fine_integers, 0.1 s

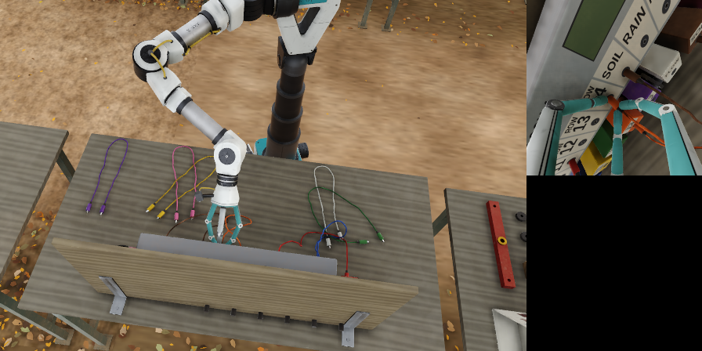R 713 -428 246, 65 -23 -72, -68 24 -69, 19, tips 0 -19 200, 7 12 198, -8 12 198. Base. Camera 1186 -473 1426, -50 16 -85, 23 97 5
71323,-42828,24620,-14877,21023,-8436,1869,0,-1933,19968,748,1170,19787,-756,1179,19816,0,0,0

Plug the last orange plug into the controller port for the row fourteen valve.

71951,-43277,24617,-14769,20953,-8571,1587,0,-1924,19970,-1150,-262,18962,1147,-106,19071,10,1,0
